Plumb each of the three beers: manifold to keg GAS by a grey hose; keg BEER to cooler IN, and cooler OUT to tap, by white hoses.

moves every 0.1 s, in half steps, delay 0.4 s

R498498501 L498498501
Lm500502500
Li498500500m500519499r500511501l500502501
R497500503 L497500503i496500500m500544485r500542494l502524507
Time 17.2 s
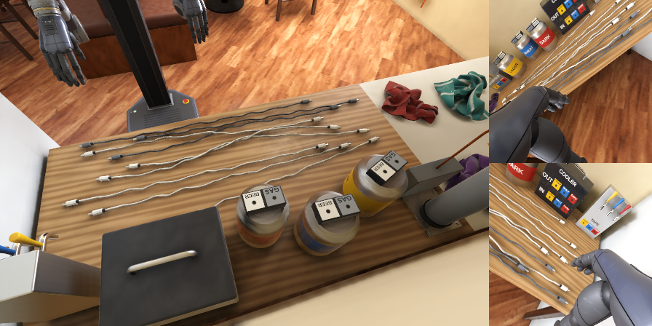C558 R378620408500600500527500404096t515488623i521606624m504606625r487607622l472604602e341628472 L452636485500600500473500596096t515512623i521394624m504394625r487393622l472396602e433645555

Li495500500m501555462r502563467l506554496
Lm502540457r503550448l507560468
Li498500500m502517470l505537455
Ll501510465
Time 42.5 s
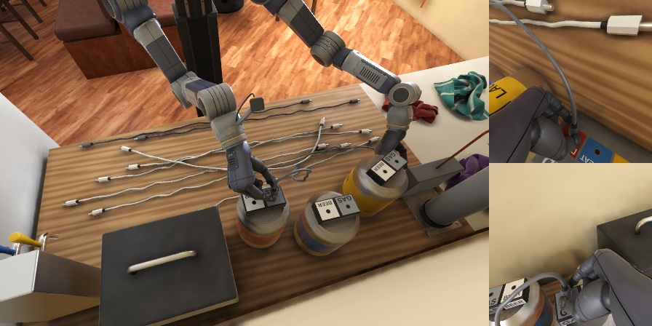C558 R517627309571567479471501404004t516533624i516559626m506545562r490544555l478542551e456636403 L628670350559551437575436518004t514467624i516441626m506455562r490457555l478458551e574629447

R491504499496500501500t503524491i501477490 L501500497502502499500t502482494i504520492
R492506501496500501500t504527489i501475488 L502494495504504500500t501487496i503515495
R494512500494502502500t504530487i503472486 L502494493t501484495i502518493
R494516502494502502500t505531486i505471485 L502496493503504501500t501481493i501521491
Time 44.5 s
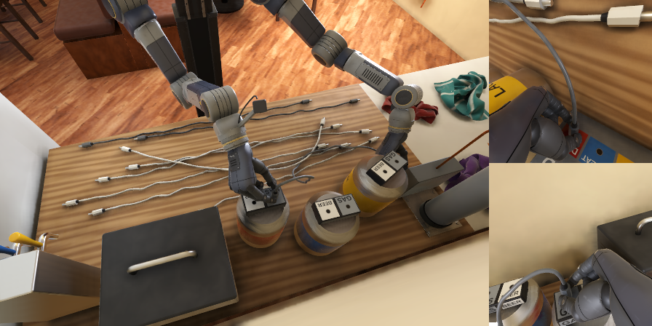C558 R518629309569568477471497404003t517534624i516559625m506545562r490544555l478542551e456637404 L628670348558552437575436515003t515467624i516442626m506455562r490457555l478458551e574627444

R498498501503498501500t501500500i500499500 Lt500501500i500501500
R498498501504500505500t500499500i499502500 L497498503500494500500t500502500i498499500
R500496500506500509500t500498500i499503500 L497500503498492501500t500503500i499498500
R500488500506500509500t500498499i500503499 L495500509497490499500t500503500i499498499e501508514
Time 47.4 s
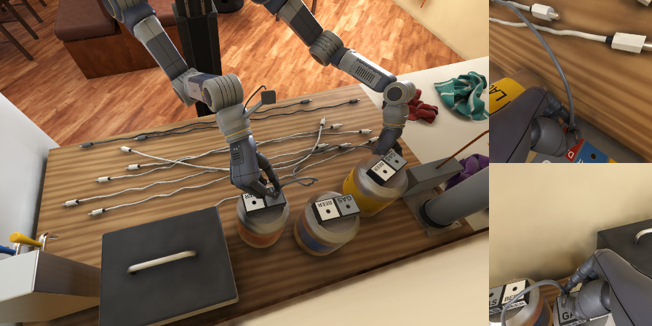C558 R518623309565573480472499404000t517536624i517556626m506544568r490541561l478540555e459631400 L627671353563552442574436522000t517462624i517444624m507457568r490459561l479460555e573630450

R499554498l500500501 L503488469
R499556498t497505499i499497499 L504488466m500500498
R501558497t497504499 Lm500500499r500499499l500499499
Ri499498500
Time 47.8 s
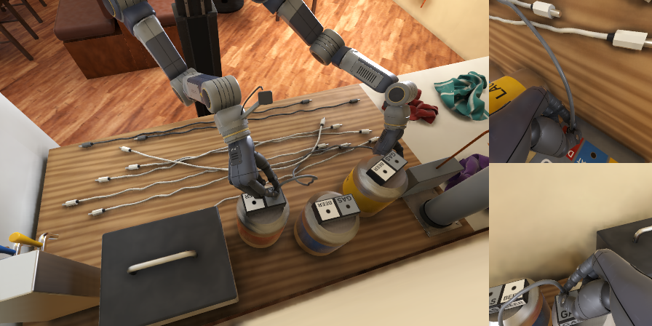C558 R517624309566572478471497404000t518536624i517555625m506544570r490541562l479540556e458633401 L627670352563553443574436522000t518462623i517445624m507457568r490459561l479460555e574629447

Rt496503499
hold
Rt496502499
Rm500500501
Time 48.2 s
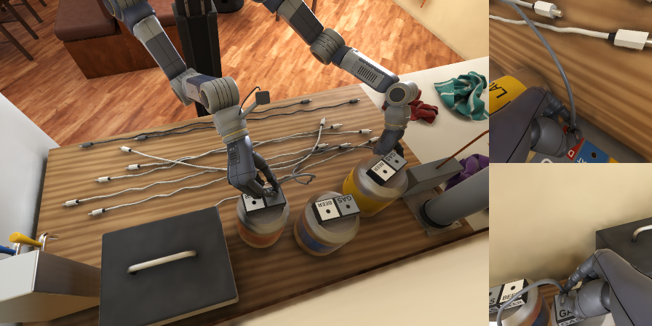C558 R517625309566571477471496404000t519536625i517556625m506544571r490541563l479540557e457634402 L627670352563553443574436522000t518463623i518445624m507456567r490458559l478459554e574628446

Rr500499501l500500501 L504488466
Ri500497499 Lt497495499i499504499
L504490466t498489496i500510496
L503492464t499483494i502515494m500500498r500500499l500500499
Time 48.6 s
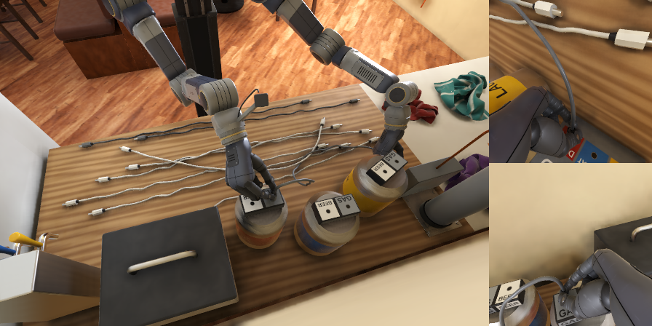C558 R516625309566572477471496405000t518537624i517557626m506544571r490541563l479540557e457634402 L627670352563554443574436522000t519463624i518445624m507456567r490458559l478459553e574628446

L501492463t499483493i502515494r499499498l500500498
Rt497503499i500495499 L499492464m500500497r499499497l500499498
Rt497504499m500500499r500501499l501500499 L497490465m500499498
Ri500494499m500500498r500501498l501500498 L497486465
L501482465
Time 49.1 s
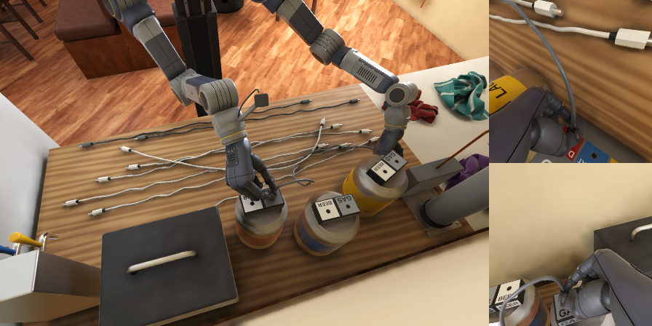C558 R516625309566572477470496405000t518537624i517557626m506544572r490540564l478540558e457634402 L627670352563553443574436522000t521462623i520446624m507456565r490458558l478459553e574628446

Rt497503499i500495499l500500499 L504480466
Rt497502499i500496499 L507482467
L508486467
Ri500497499m500500501r499500501l500500501 L508488467
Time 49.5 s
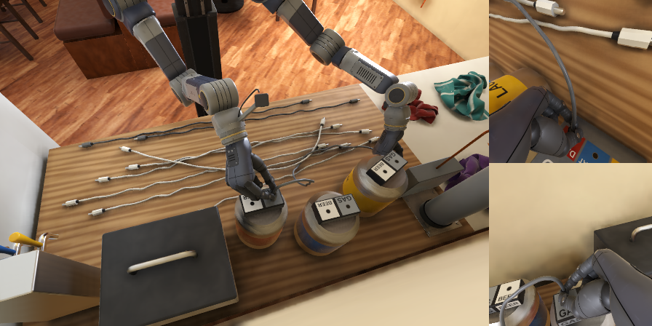C558 R516625309566572477470496405000t518537624i517557626m506544570r491541563l479540557e457634402 L627670351563554444574436522000t521462623i520446624m507455563r489457556l478458551e574628446

Rt497502500 L506490465
Ri499497499 L504490466
Rt497503499i500495499 L501488465
hold
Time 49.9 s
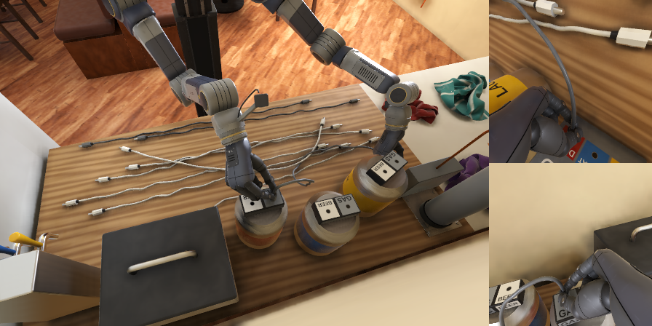C558 R516625309566572477470496405000t518536624i517557626m506544570r491541562l479540556e457634402 L627670352562554443574437521000t521461623i520446624m507455563r489457556l478458551e574628445

Rt497502499i500496499
hold
Rt497502500
Rt497505499i500494499
Ri500493498m500500498r500500498l500500498
Rm500500497 L503490464
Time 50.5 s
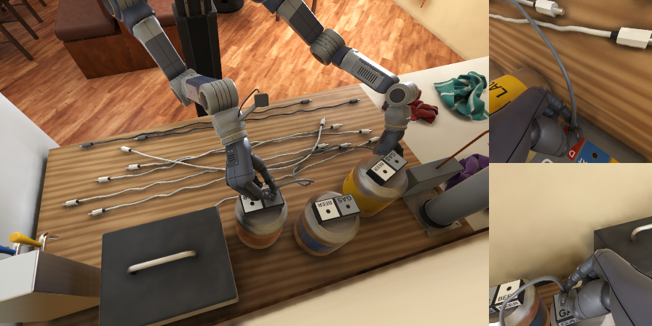C558 R516625309566572477470496405000t519537624i517557626m506544571r490541563l479540557e457634402 L627670351563554443574436522000t521461623i520446624m507455563r489457556l478458551e574628446

Rt497503499i500494499 L501492463
Ri500495499 L498490462
Rt497502499i500496499m500500501l501500500 L498488462
Rm500500502r500500501l501500501 L497484460
L497478465
Rt497502500m500500502r500500502l500500502 L500474468
Rt497504499i500495499r500500501l500500501 L505478468
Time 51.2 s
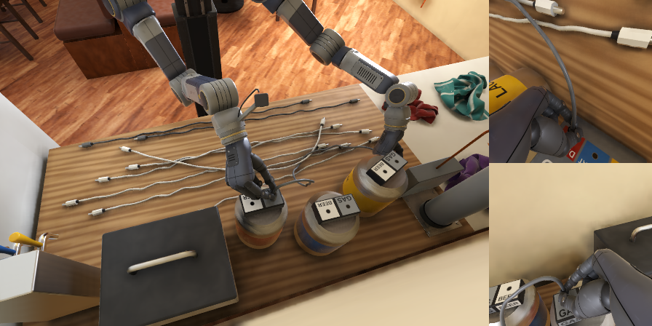C558 R516625309566572477470496405000t518537624i517557626m507544568r490541561l478540555e457634402 L627671351563553444574436522000t521461623i520446624m507455563r489457556l478458551e573628445

Rt497505499m500500499 L505480468
Rt497504499r500500499l501500499 L502484467
Rt497503499i500496499m500500499 L502486467
L499486466
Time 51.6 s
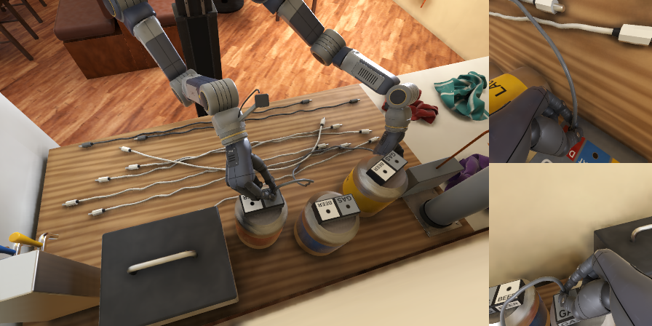C558 R516625309566572477470496405000t518536624i517557625m507544570r490541562l479540556e457634402 L627671351563554444574436522000t521461623i520445624m507455563r489457556l478458551e574627445

Rt497502499i500497499m500500501 L498484467
Rr500500501l500500501 L498482467
Rt497502500m500500502
Rt497505499i500494499m500500501
Rt497506499i500493499m500500499r500500499l500500499
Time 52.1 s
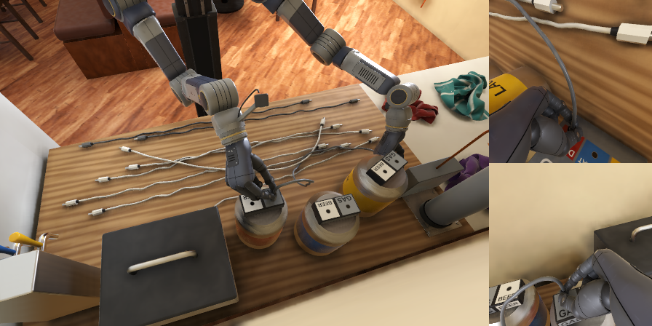C558 R516625309566572477470497405000t518536624i517557626m507544569r490541562l479540556e457634402 L627671351563554444574436521000t521460623i520445624m507455563r489457556l478458551e574627444

R510546503t498504499i500495499m500500498 L498484468
R505530502506498504500t499501499i500498499m500500499 L497488482497502497500t496491497i499510496m500501502r500501501l501501501
R501514502503500501500t500499500i500501500m500500501r500500501l500500501 L495492493497500499500t494503500i497499499m500500506r501502505l501501503
R499504503t500497500i500502500 L494494500498500501500t494510501i496490501m500502508r500501506l501502504
R493496505500500500500t500497500i500504500 L491492506498500501500t495511501i497488501m500501508r500501504
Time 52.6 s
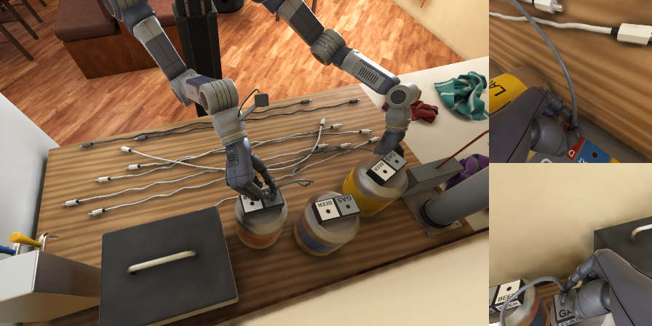C558 R516625309566572477470496405000t518537625i517557626m507544570r490541562l478540556e457634402 L627671351563554444574436522000t521460623i520445624m507455563r489457556l478458551e574627445

R484488508t500496500i500506500 L482484509497498499500t496511501i497488502r500500502l501502504
R470482512499500503500t498493500i499508500m500500502r500500501l501500501 L476480516496492500500i498495501r500500502
R457478517500500511500t497495500i498506500r500500502 L475476518488484503500t499501500i499500500m499500501r500500502
R448480520503500518500m500500502r500500502l500500502 L475480518483478505500t500499500i500502500r500500502l500500502
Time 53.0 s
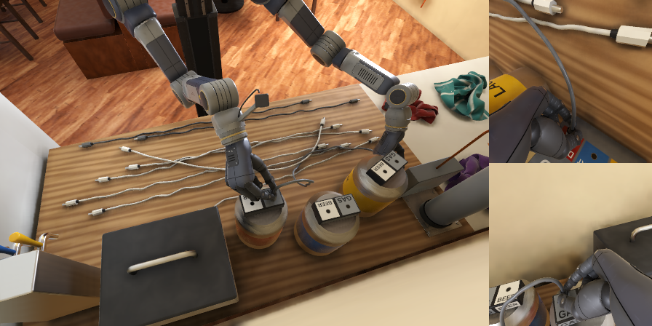C558 R516625308565572477470497405001t519534625i517557626m507544571r490541563l478540557e457635402 L627671351562554443574437522003t517467624i517440624m507457570r490459561l479460555e574629446

R439488524504500526500m500500502r500500502 L473482519478474504500t501498500m500500501r500500502
R430500525504500531500t499500500 L475482523477470502500e471542541
R423512528504500531500 L475482529478470504500r500501501
R418518532505500530500 L475482534478470504500
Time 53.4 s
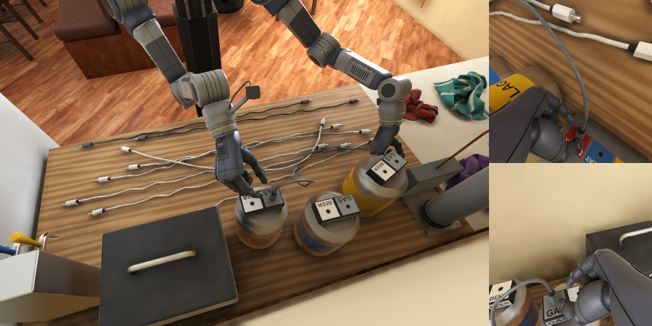C558 R507621311560577477470495405012t516528624i515566625m507544573r490541565l479540558e456635401 L622666354568550446572440535013t514473624i515434626m506457574r490459564l479462558e571636454

R416522533505500528500 L474484538480468504500
R418526532505500528500 L473484541480466504500
R418528532505500528500 L471486541482466503500
R421528535506498526500 L471486541483466505500
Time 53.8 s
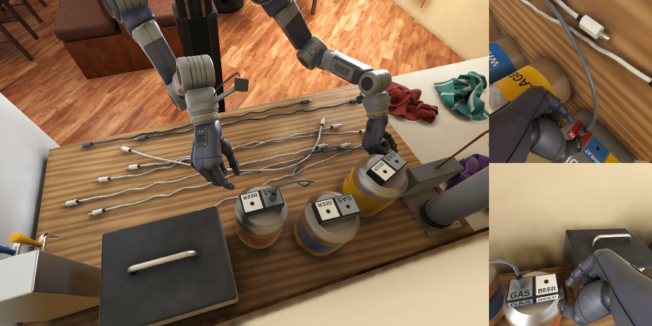C558 R492623317543588479472491405012t515528624i515566626m507544574r490540566l478540559e453637401 L618663360576545454564449557012t515472624i515434626m507457574r490460566l479461559e566643461

R420528536506498526500 L469486540483466505500
R420528536506498526500 L467486541484466504500
R420526536505500524500 L464486540484466504500
R420524538505500524500 L463486538486466503500
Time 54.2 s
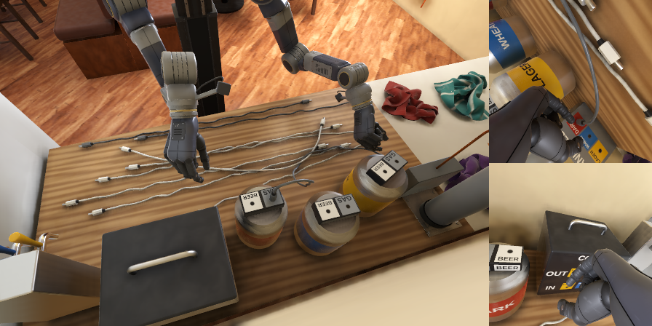C558 R474629324523596482474488404012t515528624i515566626m507544574r490541566l478540559e447643403 L612659369585541468548461578012t515472624i515434626m507457574r490460566l479461559e553653467

R423524539506498526500 L463488538487464505500
R421524540506498526500 L463488536487464505500
R421522540506498526500 L459488533487464505500
R422520542506498526500 L459488533487464505500
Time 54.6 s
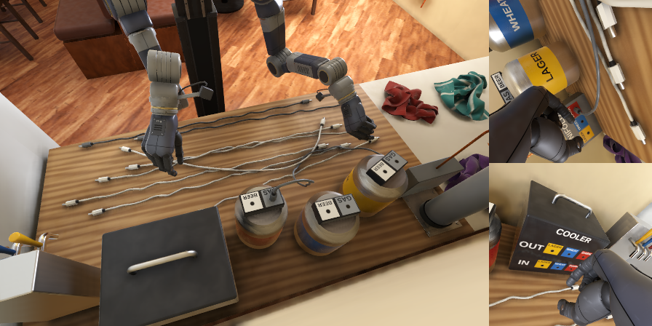C558 R456635332505599485477487403012t515528624i515566626m507544574r490541566l478540559e439649407 L605656378590542485527473592012t515472624i515434626m507457574r490460566l479461559e539659470

R422520543508498525500 L459488531487464505500
R423518545508500525500 L458490529487464505500
R423516545507498528500 L460490529487464505500
R423516545507498528500 L462490528490464506500
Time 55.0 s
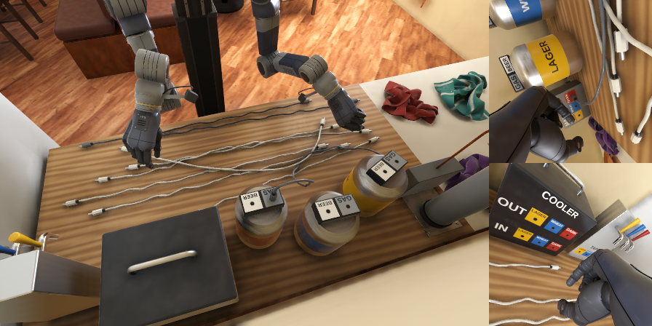C558 R437640340486598489482487403012t515528624i515566626m507544574r490541566l478540559e432654413 L597654386589545505502484599012t515472624i515434626m507457574r490460566l479461559e528662471

R424518547508498527500 L461492526490464506500
R424518547509498529500 L462494524490464506500
R426518546510498531500 L466496522490464508500
R430520545508498531500 L469500521490464508500
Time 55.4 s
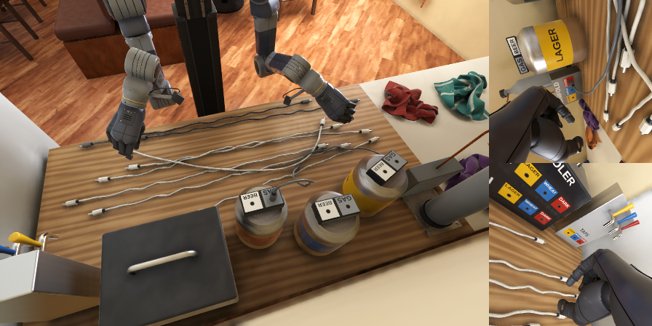C558 R420644350467594494486489402012t515528624i515566626m507544574r490540566l478540559e425659422 L588652394583550524476493597012t515472624i515434626m507457574r490460566l479461559e525662471

R440520539507498529500 L472502517490464506500
R450522532509498529500 L478506515490464506500
R466524524508498527500 L485510510490468508500
R479526517506498521500 L490514506492472507500
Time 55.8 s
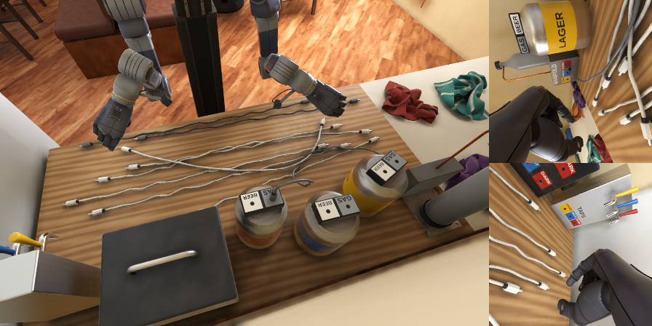C558 R402648360447585499489492401012t515528624i515566626m507544574r490541566l478540559e418662434 L579651399571557541451498587012t515472624i515434626m507457574r490460566l479461559e528661467

R487530510506498515500 L495518504493476505500
R494532507504500511500 L500520504495482504500
R498526505 L499520503497490503500
R499518503 L499520503
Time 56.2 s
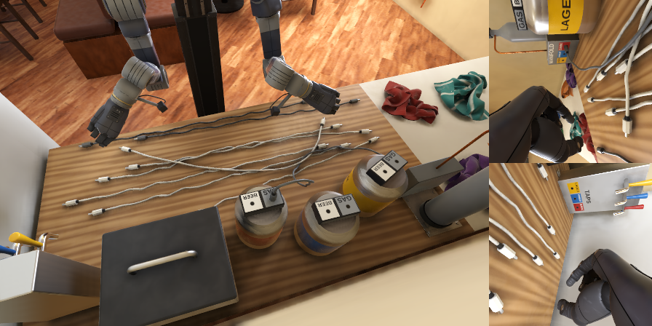C558 R391653367429571503492497400012t515528624i515566626m507544574r490540566l478540559e413662451 L574654402554565554429502570012t515472624i515434626m507457574r490460566l479461559e533660459

L499512503
L501504502500500500500
hold
hold
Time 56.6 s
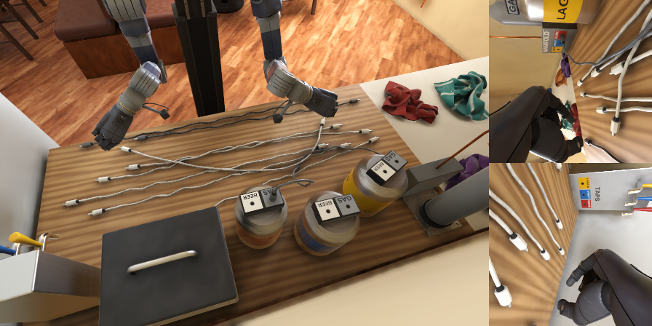C558 R390659368426567504493499400012t515528624i515566626m507544574r490540566l478540559e411661456 L574658403548567557423502563012t515472624i515434626m507457574r490460566l479461559e533659458

hold
R499500503
hold
L501498502
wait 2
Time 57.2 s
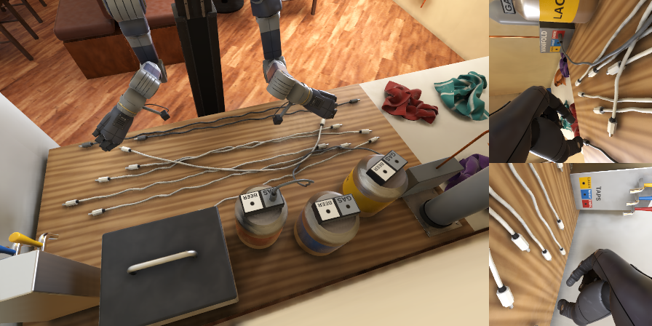C558 R390659368426567504493498400012t515528624i515566626m507544574r490540566l478540559e411661456 L574659403548567557423502563012t515472624i515434626m507457574r490460566l479461559e532660459

hold
R502500506 L499498503501496502500
R506500509500504500500 L500498504502490506500
R508502516500508500500 L499496503503484507500
R512506519500510500500 L496492501504482509500e494492464
R513502521500510500500 L493488503503480507500e458498459
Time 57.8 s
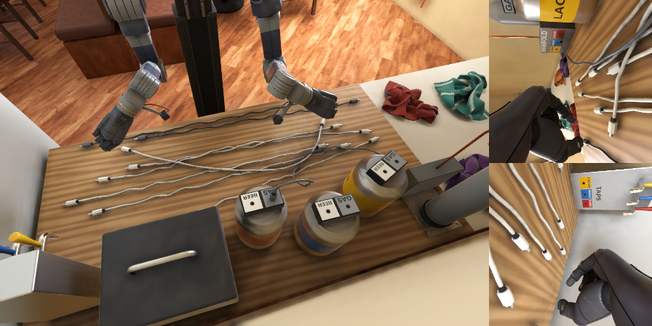C558 R390660368426567504493498400012t515528624i515566626m507544574r490541566l478540559e411661457 L574659403548567557423502563012t515472624i515434626m507457574r490460566l479461559e532660459

R509496522500510500500 L488488507503480507500e436500458
R509494522500510500500 L487490510503482507500e435498461
R507504519500510500500 L499494513504480505500e453494467
R505518513500512500500 L517496517503476503500e478490472
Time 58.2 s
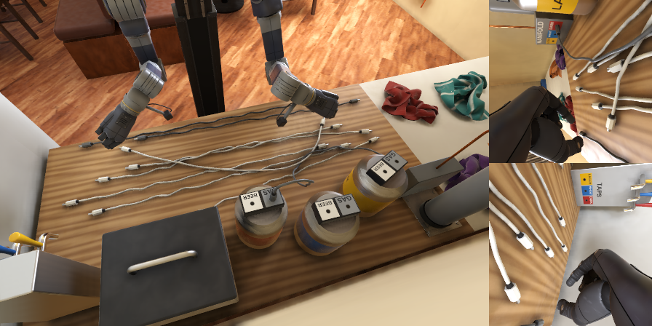C558 R392660371426567508488498401012t515528624i515566626m507544574r490540566l478540559e410661457 L573659403538568563416496555012t515472624i515434626m507457574r490460566l479461559e533658453

R503528507500512500500 L529512514500482496500e487496488
R503528503500510500500 L531536507497492488500e482506515
R501524502500506500500 L521546505496500484500
R498518501500504500500 L508542503497504486500
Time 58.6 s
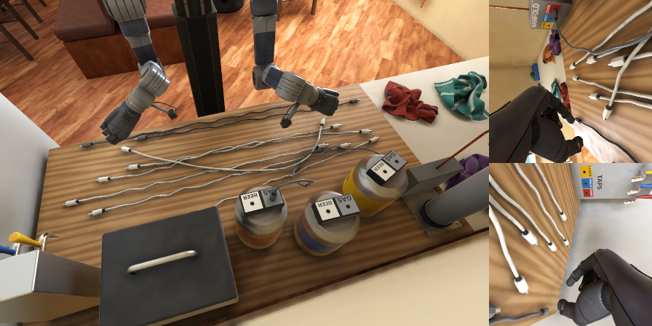C558 R394661376427567514479498402012t515528624i515566626m507544574r490540566l478540559e409661457 L571656406522568570408490539012t515472624i515434626m507457574r490460566l479461559e520657443

R498514501 L501534502498504490500
R498510501 L499524503498504494500
R501506502 L499514503
R501502502
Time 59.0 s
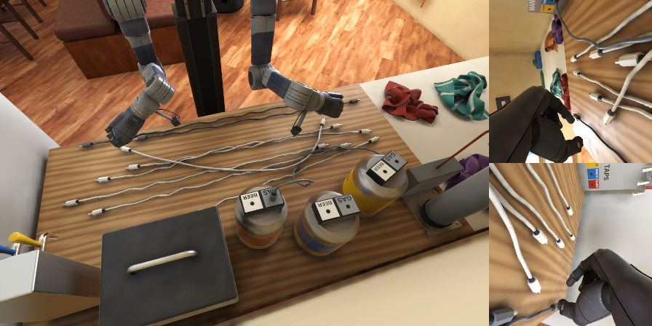C558 R395666376428567519473498404012t515528624i515566626m507544574r490541566l478540559e409661457 L577663407523567570406497534012t515472624i515434626m507457574r490460566l479461559e518658447

hold
L500498500
hold
hold
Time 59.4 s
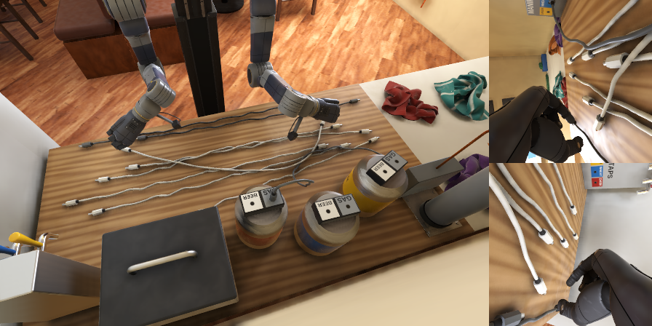C558 R395669376428567520472498404012t515528624i515566626m507544574r490540566l478540559e409661458 L577669407528567569407502536012t515472624i515434626m507457574r490460566l479461559e517660451

hold
R501500502
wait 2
R501502502 L499502503
R503512501 L499512503498502501500
R503526501 L500526500498504501500
R503534503499500498500 L500534500
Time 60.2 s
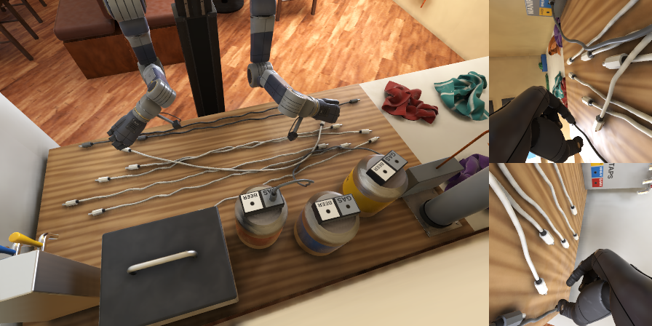C558 R395669376428567520472498404012t515528624i515566626m507544574r490540566l478540559e409661458 L577669407528567569407502536012t515472624i515434626m507457574r490460566l479461559e517660451

R503538503 L498536501498502501500
R501534502 L498532501
R501526502500498500500t500505500i500495500 L501526502t500497500i501506500
R501520502 L501520502t500496500
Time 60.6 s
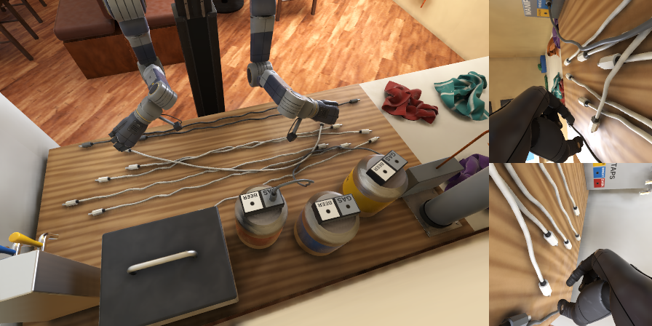C558 R395672376428567520472498404012t515528624i515566626m507544574r490540566l478540559e408660458 L577672407529568568407502537012t515472624i515434626m507457574r490460566l479461559e517660453

R500514500t500505500i501494500 L501514502t500496500i501507500
Rt500505500i501494500 Lt500496500i501507500
Rt501502499i500498499 Lt500499500i500503499
R499502503t502513496i502488496m500500498r500500499l501500499 Lt502488496i502513495m500500498r500500499l500499499
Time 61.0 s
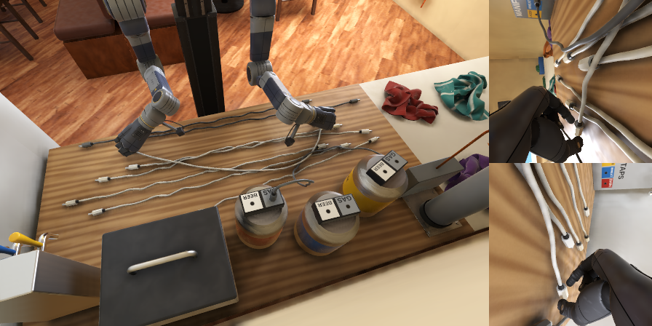C558 R396679376428567519473498404010t515529625i515565626m507544574r490541566l478540559e407660461 L577679407529568567408502538010t515472624i515435626m507457574r490460566l479461559e517661455

Rt503524491i504477490m500500497r500500497l501500497 Lt503477491i504523489m500500497r500500497l500500498
Rt504530487i506470485m500500497 Lt505470487i506529485m500500497l501500497
Rt504528487m500500497r500500497 Lt504471488m500500497r500500497l501499497
Rt504528487i506470485m500500497r500500497l501500498 Li503530485m500500497r500500497l501499497
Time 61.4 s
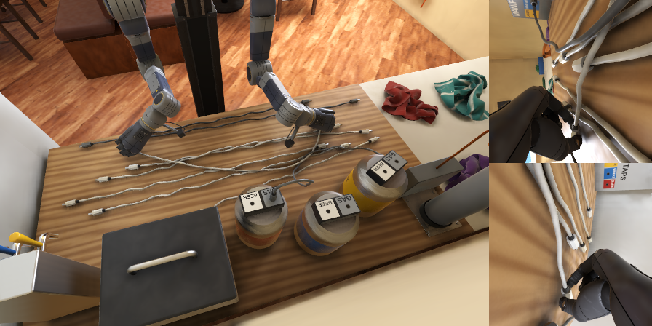C558 R396681376428567519473498404005t514532625i515561626m507544574r490541566l478540559e407660461 L577681406529568567408502538005t515469625i516440627m507457575r490460566l479461559e517661456

Ri506470486m500500497l501501498 Lm500500497r500500497
Rm500500497r500500497l500501498 Lm500500497r500500497l500500498
hold
Rm500500497r500501497l500500498 Lm500500497r500499497l500500498
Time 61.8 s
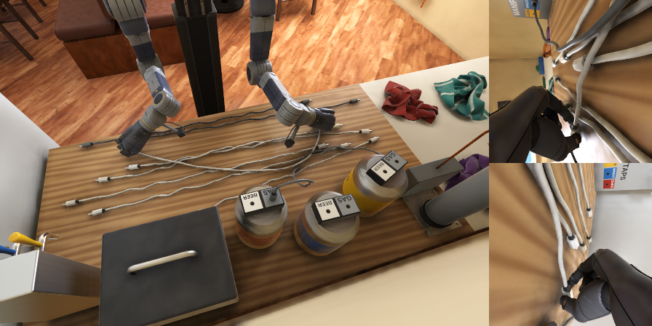C558 R396681376428567519473498404002t514535624i516560625m507544571r490540563l479540557e407660461 L577681407529568567408502538002t515467624i516442625m507457571r490460563l479461556e517661456

hold
R503492501t504528488m500500497r500501498l500501498 L497492499t505471487i505529485m500500497l500499498
R508476499 L495476493498502501500
R518454491503492501500t504524490i505473488m500501498r499501498l500501498 L491462488490504502500t504475490i504526488m500499498r500499499l500499499
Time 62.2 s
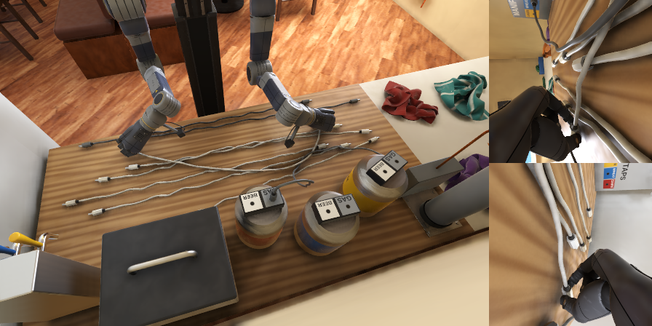C558 R396681376428567519473498404002t514535624i515560625m507544567r490540560l479541554e407660461 L577681407529568567408502538003t515467624i517442625m507456567r490460559l479460554e517661456

R526440485504480505500t503516495i504481493m500501498 L489456489481506505500t504483495i503518493m500499498l500499499
R533442470505470507500t502512496i502485495r500501499 L487456488472506507500t503488496i502514495r499499499
R539456450507466508500r500501499 L484458487469506508500m500499499r499499499
R540468437507466508500r500501500 L479460485469508508500t502487496r499499499
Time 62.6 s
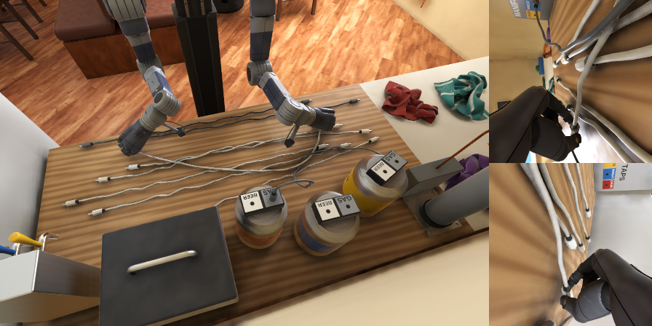C558 R397679376428567519473498404002t514535624i516560625m507544564r490541557l478541552e408660460 L577678406529568567408502539002t515467624i516442625m507456564r490459557l479459551e517661455

R539478431507466506500 L473460481466506507500
R538484433507464506500t503517494i503482493 L466458475466506507500
R537486436507464508500t503520493i504479492 L460456470467504509500
R534488439507464508500t503523491i504477490 L455452468467504509500
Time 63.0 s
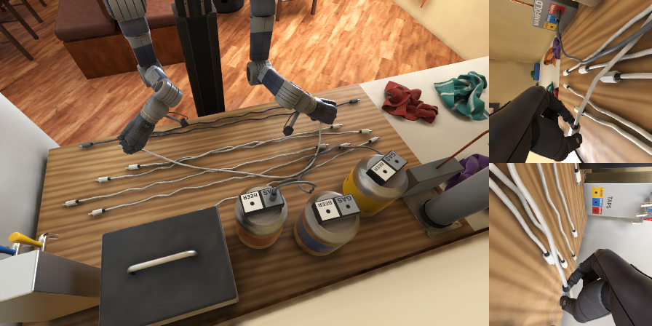C558 R404667368423563507493502400004t514534624i515560625m507545562r490542556l478542551e410662453 L574670402529581551409505542004t516468624i516441626m507455562r490458556l478458551e516661455

R534488444507464506500t504525490i505474488 L449450462464502508500
R533488448507464506500t504528488i501472486 L443450458464500508500
R532490451507464506500t508528488i500471485 L437448456467500509500
R529492454507464506500 L434448453469500508500
